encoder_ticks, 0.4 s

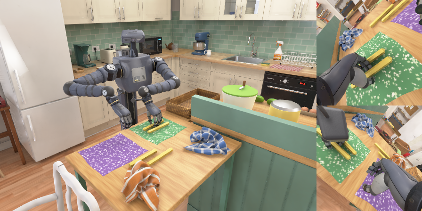R joints 59 77 -57 110 76 -59 14, 523 -353 73, 0 0 -100, 95 33 0, 36, tips 15 21 124, 21 72 126, 4 72 126, -13 73 122, -27 74 109. L joints 75 -10 -86 76 38 -93 89, 535 -162 19, 0 0 -100, -99 -11 0, 27, tips 15 -26 125, 21 -68 125, 3 -68 124, -13 -68 122, -28 -67 110. Torso joints 644. Base. Camera 1550 -850 679, -74 54 -40, 59 81 -2
2716,2920,1399,3297,2914,1382,2206,36,15,21,124,21,72,126,4,72,126,-13,73,122,-27,74,109,2906,1936,1071,2908,2476,995,3059,27,15,-26,125,21,-68,125,3,-68,124,-13,-68,122,-28,-67,110,644,0,0,2048

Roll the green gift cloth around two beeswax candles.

2716,2921,1399,3297,2914,1382,2206,36,15,21,124,21,72,126,4,72,126,-13,73,122,-27,75,109,2906,1940,1038,2953,2412,982,3108,28,15,-24,125,21,-68,125,3,-68,124,-13,-70,122,-28,-69,110,644,0,0,2048
